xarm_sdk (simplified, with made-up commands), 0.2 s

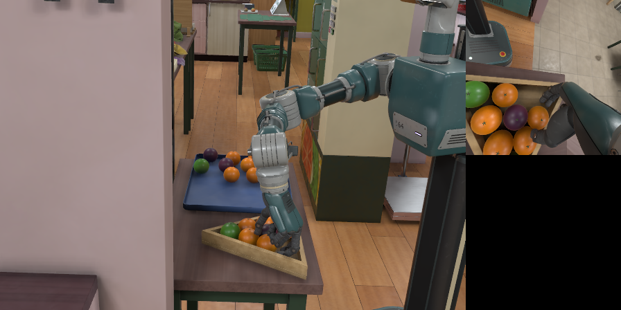R 530 129 809, 26 -35 -90, -56 71 -44, 54, tips 15 12 124, 24 81 125, 6 81 125, -10 40 63, -22 40 56. Camera 973 1044 1419, -33 -87 -37, -94 34 3
arm.set_servo_cartesian([529.8, 129.0, 809.0, -154.0, -0.5, -141.9])
arm.set_gripper_position(477)
arm.move_thumb(14.8, 12.3, 124.2)
arm.move_index(23.8, 81.0, 125.3)
arm.move_middle(6.1, 81.2, 125.3)
arm.move_ring(-10.3, 40.1, 62.9)
arm.move_little(-22.1, 39.7, 55.6)

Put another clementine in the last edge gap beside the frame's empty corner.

arm.set_servo_cartesian([529.8, 128.2, 819.4, -154.1, -0.5, -142.4])
arm.set_gripper_position(481)
arm.move_thumb(14.8, 12.4, 124.3)
arm.move_index(23.7, 81.3, 125.3)
arm.move_middle(6.1, 80.8, 125.3)
arm.move_ring(-10.3, 40.6, 64.4)
arm.move_little(-21.6, 39.8, 56.8)
